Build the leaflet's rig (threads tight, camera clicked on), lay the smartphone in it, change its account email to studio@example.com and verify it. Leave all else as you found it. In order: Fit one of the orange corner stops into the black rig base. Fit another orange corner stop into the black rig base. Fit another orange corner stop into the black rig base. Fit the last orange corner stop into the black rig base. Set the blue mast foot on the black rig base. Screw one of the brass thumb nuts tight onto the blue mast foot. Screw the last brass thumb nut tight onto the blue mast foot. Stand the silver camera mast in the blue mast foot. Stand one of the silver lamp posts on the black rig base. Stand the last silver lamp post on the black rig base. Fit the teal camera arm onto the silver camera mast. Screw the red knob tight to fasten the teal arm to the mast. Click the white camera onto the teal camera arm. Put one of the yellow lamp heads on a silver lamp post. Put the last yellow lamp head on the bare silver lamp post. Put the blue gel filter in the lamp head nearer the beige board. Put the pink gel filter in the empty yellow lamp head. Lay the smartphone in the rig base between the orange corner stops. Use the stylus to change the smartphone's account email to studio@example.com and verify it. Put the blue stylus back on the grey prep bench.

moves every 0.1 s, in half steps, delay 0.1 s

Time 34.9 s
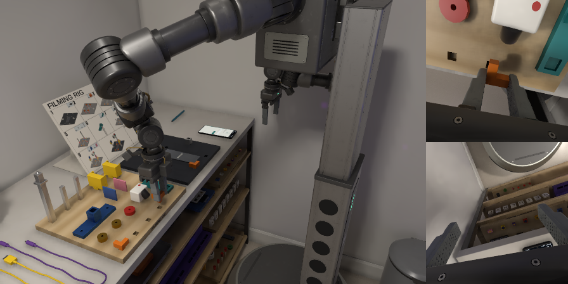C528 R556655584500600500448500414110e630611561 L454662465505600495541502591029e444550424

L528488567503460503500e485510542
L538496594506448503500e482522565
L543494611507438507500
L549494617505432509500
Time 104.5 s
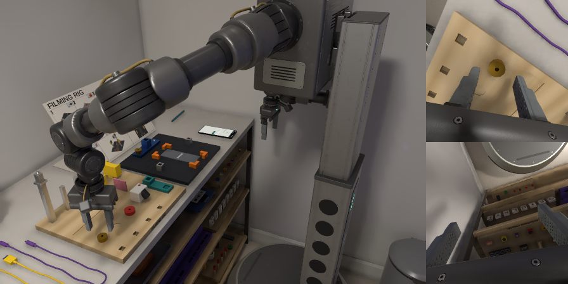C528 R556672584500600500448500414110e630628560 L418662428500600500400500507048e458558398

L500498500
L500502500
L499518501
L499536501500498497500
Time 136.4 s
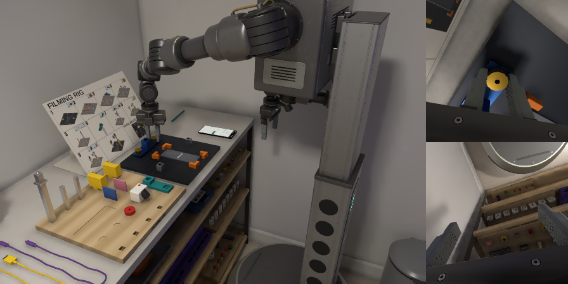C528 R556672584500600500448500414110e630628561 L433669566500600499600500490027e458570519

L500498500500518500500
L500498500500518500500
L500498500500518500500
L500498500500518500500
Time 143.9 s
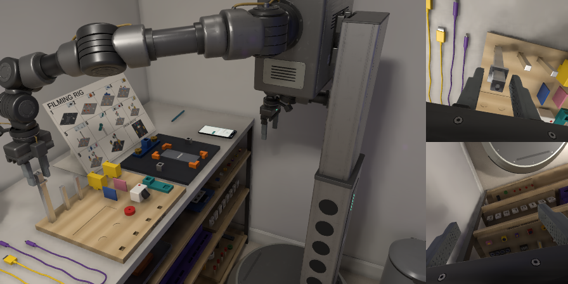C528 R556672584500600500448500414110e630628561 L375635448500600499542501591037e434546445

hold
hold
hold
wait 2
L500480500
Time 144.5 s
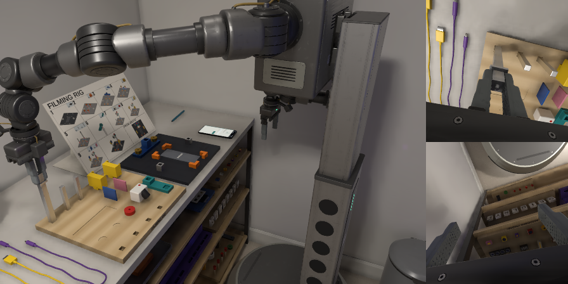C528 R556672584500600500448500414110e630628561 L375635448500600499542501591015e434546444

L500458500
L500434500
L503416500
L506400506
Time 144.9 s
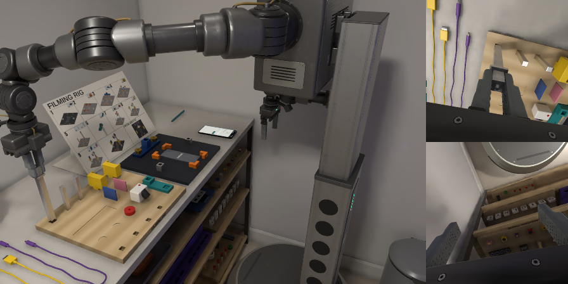C528 R556672584500600500448500414110e630628561 L374627448500600499542501591015e434541443

L508394517
L519410540e509432495
L530440563499500499500e510440496
L542470587e506458503
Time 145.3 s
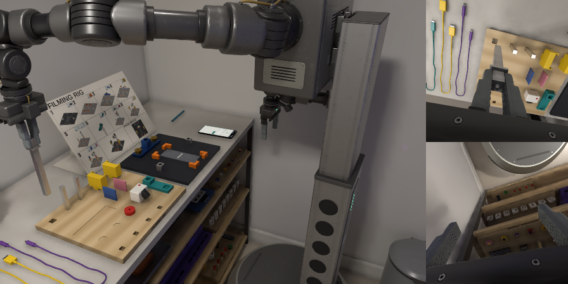C528 R556672584500600500448500414110e630628561 L376607452499600499542501591015e436527440

L549492603499500499500e501476513
L550504610497500497500e498480532
L550506610e495484544
L553506610499500499500e493492548
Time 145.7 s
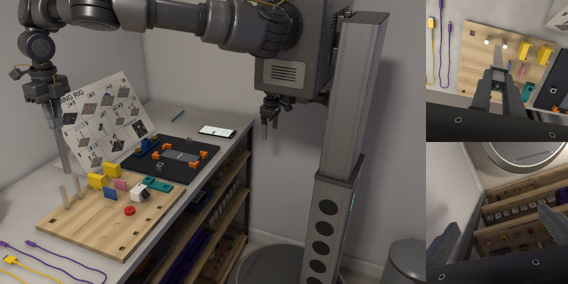C528 R556672584500600500448500414110e630628561 L386603472500600497542502591015e436520443

L553504610497500500500e496484559
L553504607e496486568
L552504609499500499500e497494575
L552506609497500497500
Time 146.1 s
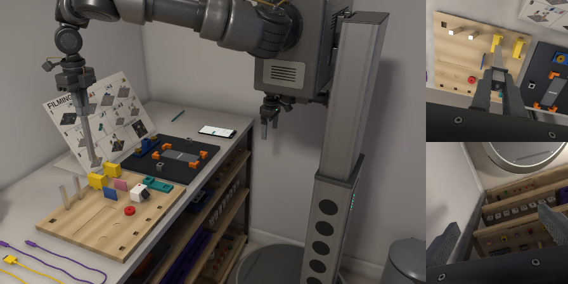C528 R556672584500600500448500414110e630628561 L397605496501600495542504591015e435517456

L552506611
L550504610499500499500e511490592
L552504609499500499500e516490598
L553504610497500500500e521502599
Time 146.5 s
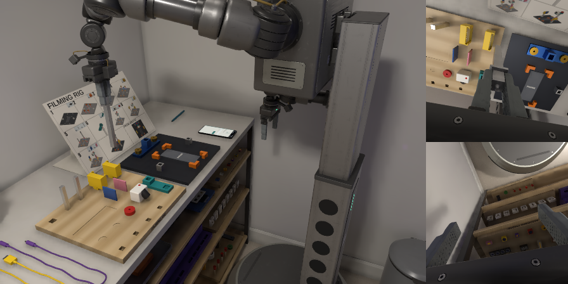C528 R556672584500600500448500414110e630628561 L408606519502600493542505591015e436517474

L553506610497500500500e525512604
L552506609499500499500e531512601
L547508604499500499500
L541522586
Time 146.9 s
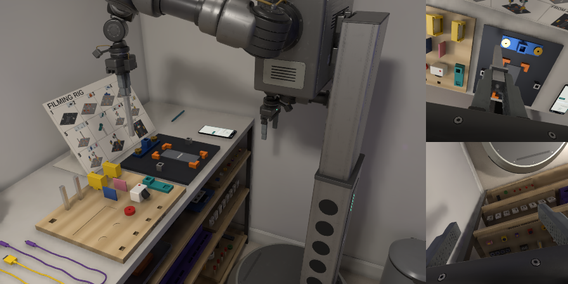C528 R556672584500600500448500414110e630628561 L419607543503600491542507591015e442518496

L531534561
L516544531500500500500
L505542511
L500528500
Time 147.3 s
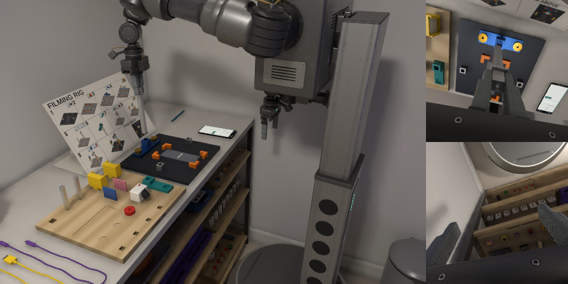C528 R556672585500600500448500414110e630628561 L426614557503599490542507590015e447524510

hold
hold
hold
hold
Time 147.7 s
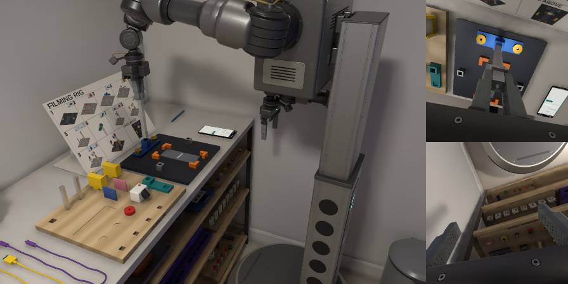C528 R556672584500600500448500414110e630628561 L426618557503599490542507590015e447527510

hold
L500502500
L500506500
L503510500499502501500
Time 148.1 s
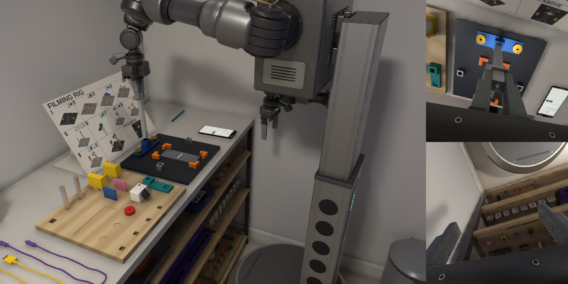C528 R556672584500600500448500414110e630628561 L426618557503599490542507590015e447527510

L503510500
L501508499
L500506497
L500504500
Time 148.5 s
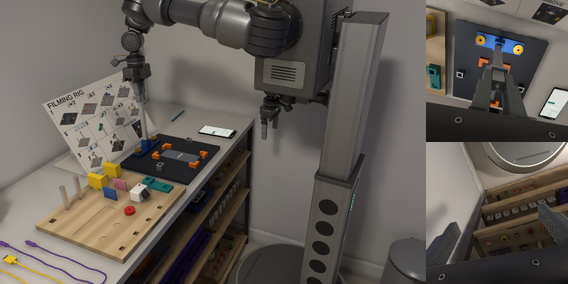C528 R556672584500600500448500414110e630628561 L427620557503599490543508590015e447528511

L500502503
L498500507
L497500511
L496500513
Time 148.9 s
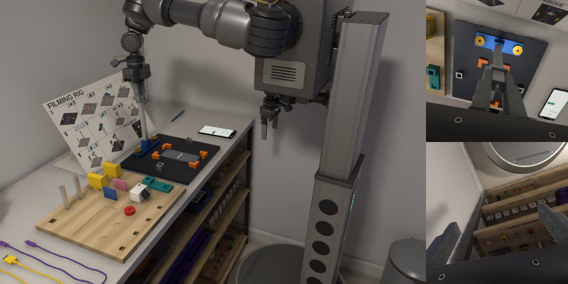C528 R556672584500600500448500414110e630628561 L426621558503599490543508590015e448529512

L496500513
L496500513
L497500508506500503500
L497502503508500503500
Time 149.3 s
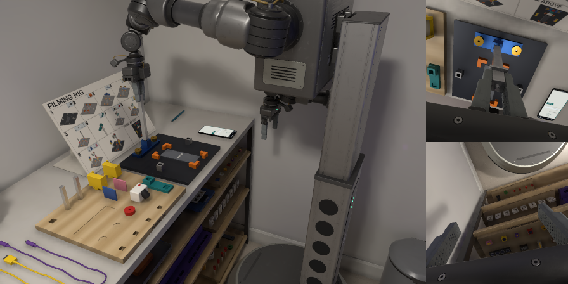C528 R556672584500600500448500414110e630628561 L426621559503599488543510590015e451530516

L499504499510500502500
L500504494510500502500
L502502493508500503500
L503502494508500503500
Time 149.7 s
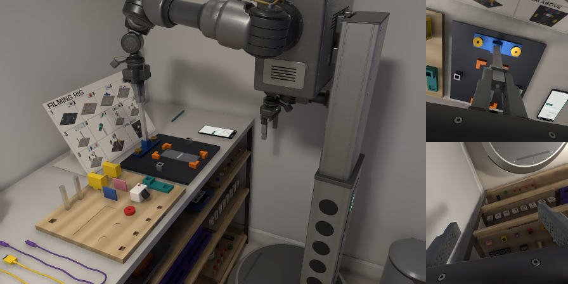C528 R556672584500600500448500414110e630628561 L426622558502600492542507590015e448530512

L503502494
L503502494506500500500
L503502492506500500500
L504502490506500500500
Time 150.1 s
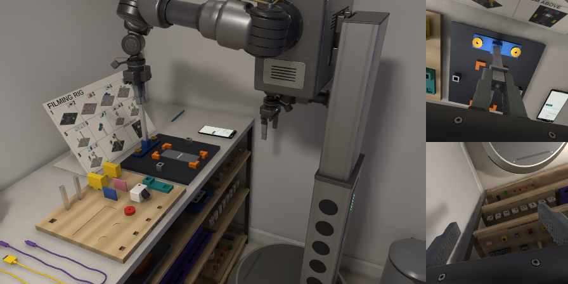C528 R556672584500600500448500414110e630628560 L427622557501600495542504590015e445529507

L504502490504500501500
L504502490503500500500
L504504490503500500500
L504508493501500499500
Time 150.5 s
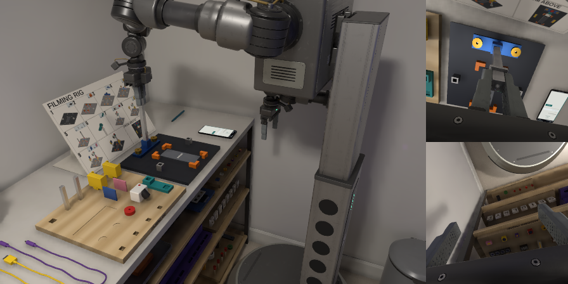C528 R556672584500600500448500415110e630628560 L427623555499600499542501591015e442529501

L503510494
L503510497
L503508497
L503508497
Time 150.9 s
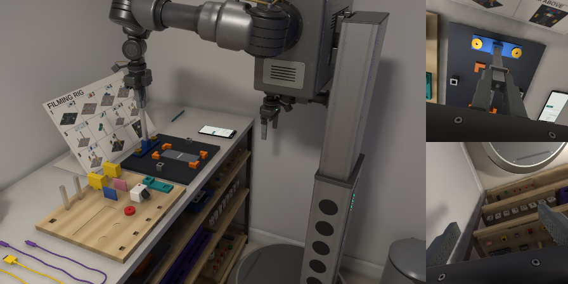C528 R556672584500600500448500415110e630628560 L427625554499600500542500591015e441530499

L503508497
L501510499
L501510499
L503510497
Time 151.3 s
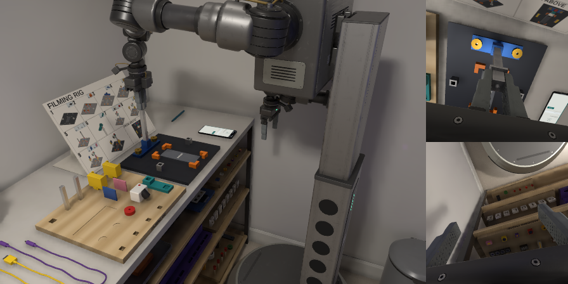C528 R556672584500600500448500414110e630628561 L427627554499600500542500591015e441532500

L503510497
L503508497
L501504499
hold
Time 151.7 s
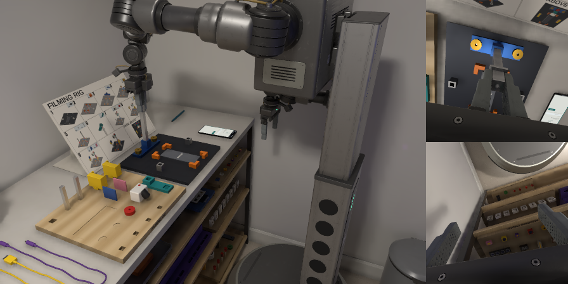C528 R556672584500600500448500414110e630628561 L427629554499600500542500591015e441533500

hold
L500500500500500500500
hold
hold
hold
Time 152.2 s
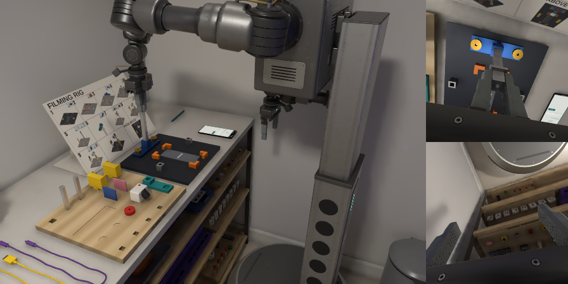C528 R556672584500600500448500414110e630628561 L427629554499600500542500591015e441533500

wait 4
L500500500500500500515
hold
hold
hold
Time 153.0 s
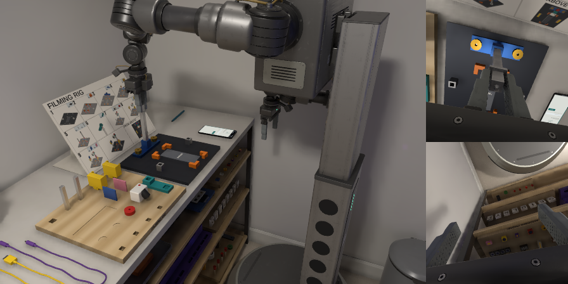C528 R556672584500600500448500414110e630628561 L427629554499600500542500591028e441533500

L500496500
L501476499
L501454499
L501440499
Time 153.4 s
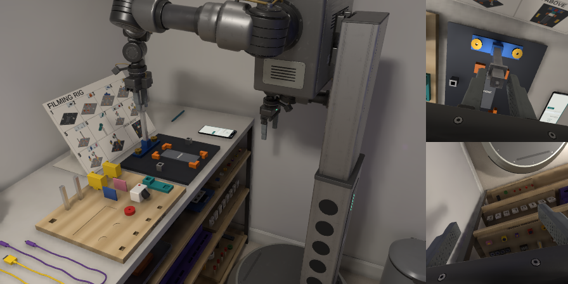C528 R556672584500600500448500414110e630628561 L427625554499600500542500591030e441532500

L499436499500500500504
L492454483
L482478464
L467502437
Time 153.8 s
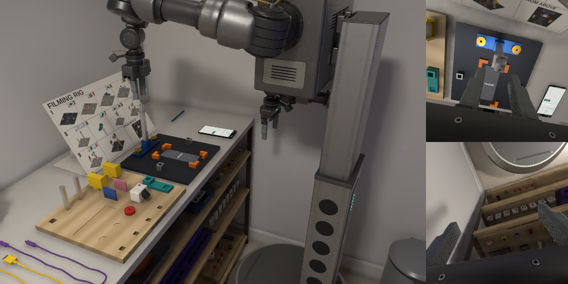C528 R557672584500600500448500414110e630628561 L427615552499600500542500591034e441524497

L456520414
L450530399500500497500
L446532391
L446530394e485510418
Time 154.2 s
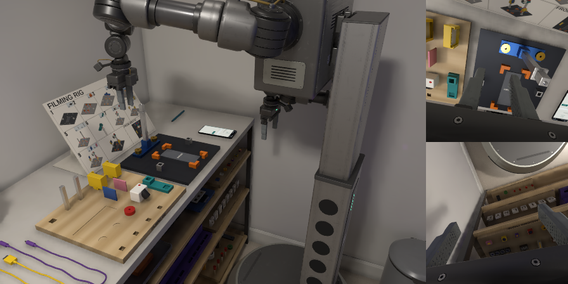C528 R556672584500600500448500414110e630628560 L417619533500600500542500591034e436525482

L447530393e490506423
L447530396e493512426
L446530391
L446530391e497530428
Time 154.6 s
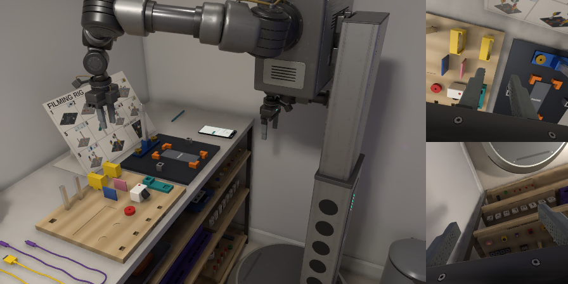C528 R556672584500600500448500414110e630628560 L405625510500600500542500591034e433528465

L446532391e500534434
L446532391e503530442
L447532396e504532452
L455540410e505542465
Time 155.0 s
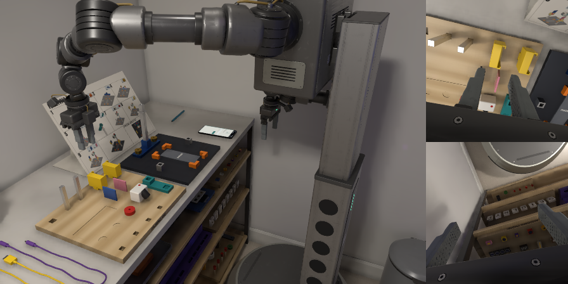C528 R556672584500600500448500414110e630628560 L393632487500600500542500591034e433534451

L466548430e502540482
L480552459
L490548484
L499530499
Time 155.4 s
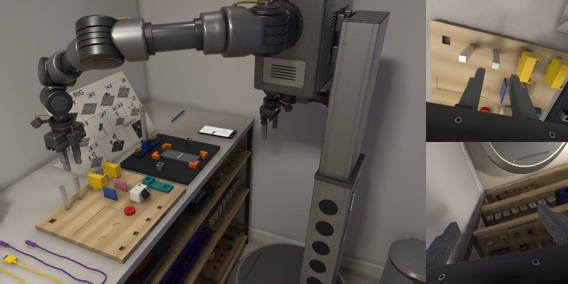C528 R556672584500600500448500414110e630627560 L387643474500600500543500591034e434542446

hold
hold
L500498500
L500502500
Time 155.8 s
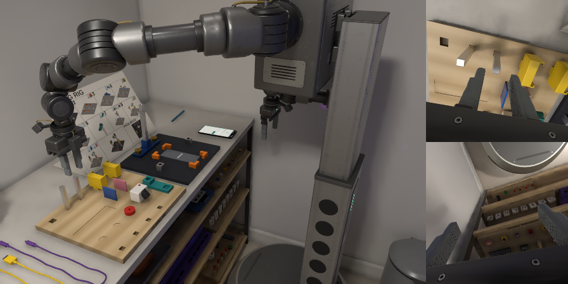C528 R556672584500600500448500414110e630627561 L387645474500600500542500591034e434545447

L500518500
L500534500500498500500
L500542500
L500540500
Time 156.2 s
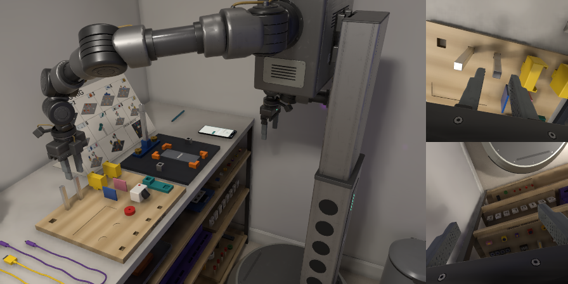C528 R556672584500600500448500414110e630627561 L387650474500600500542500591034e434547448

L500536500
L500532500
L501520501
hold
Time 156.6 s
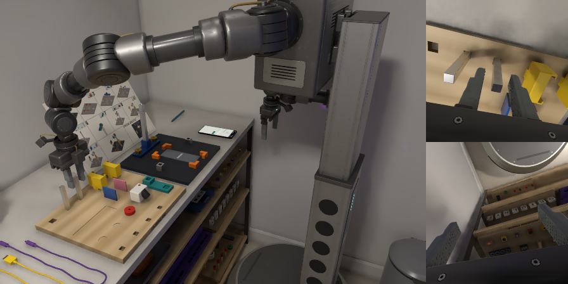C528 R556672584500600500448500414110e630627561 L387657474500600500542500591034e434553451

hold
L500498500499500501466
hold
L500500500
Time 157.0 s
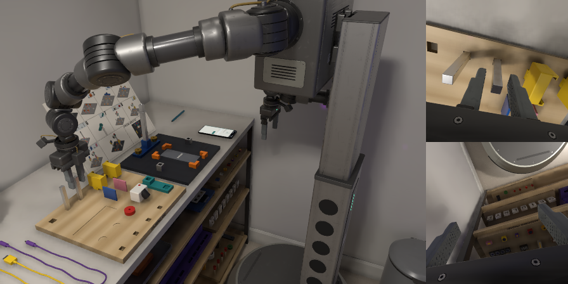C528 R556672584500600500448500414110e630627560 L387657474499600500542501591024e434553451

hold
hold
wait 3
L500482500
L500460500
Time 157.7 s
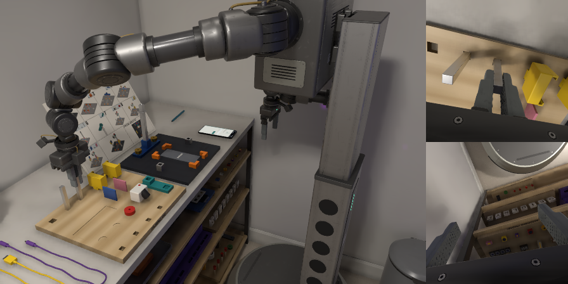C528 R556672584500600500448500414110e630627560 L387657474500600500542501591011e434553451

L501436501
L507426504
L524434516499500499500
L543452531497500497500
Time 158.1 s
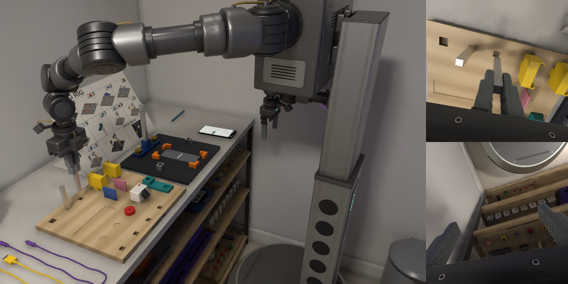C528 R556672584500600500448500414110e630627560 L388644475499600500542501591011e434545447

L567468549494500497500
L585478565494500497500e498476507
L595484570494500497500
L599484571494500497500
